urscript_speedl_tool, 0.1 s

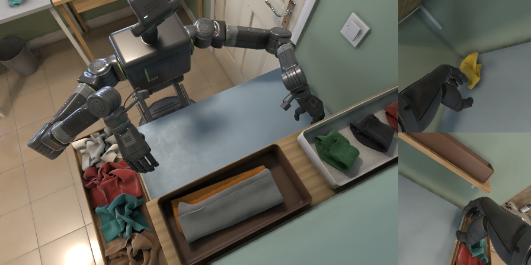R -174 745 239, 21 97 -9, 42 -17 -89, 45, tips 15 17 124, 21 77 125, 4 77 125, -12 77 121, -27 80 110. L 400 907 435, 6 100 -6, -85 8 52, 43, tips 15 -18 124, 21 -76 125, 4 -76 125, -13 -77 121, -28 -78 109. Base. Camera 1043, -3 92 40, 100 3 0

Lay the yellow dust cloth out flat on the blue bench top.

speedl(in_tool([0.005, 0.000, -0.002, 0.00, 0.00, 0.00]), a=5) # right
rq_move(133) # right
set_thumb([0.000, 0.000, 0.000]) # right
set_index([0.000, 0.000, 0.000]) # right
set_middle([0.000, 0.000, 0.000]) # right
set_ring([0.000, 0.000, 0.000]) # right
set_little([0.000, 0.000, 0.000]) # right
speedl(in_tool([-0.067, -0.110, 0.090, -0.13, -0.11, -0.29]), a=5) # left
rq_move(141) # left
set_thumb([0.000, 0.000, 0.000]) # left
set_index([0.000, 0.000, 0.000]) # left
set_middle([0.000, 0.000, 0.000]) # left
set_ring([0.000, 0.000, 0.000]) # left
set_little([0.000, 0.000, 0.000]) # left
set_base([0.000, 0.000, 0.00])
